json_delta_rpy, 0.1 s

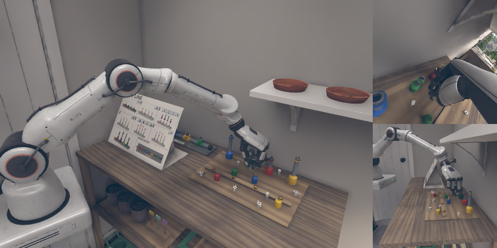R 843 -185 63, 0 0 -100, 70 -71 0, 2, tips 20 54 177, 34 77 179, 9 78 178, -14 58 87, -30 57 79. Base. Camera 110 -727 639, 52 74 -41, 82 -57 2

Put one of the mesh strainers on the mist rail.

{"arm": {"position": {"x": -8.2, "y": 11.7, "z": 16.8}, "grip": 0.00, "ring": {"ring_x": -0.9, "ring_y": 0.4, "ring_z": -1.8}}}
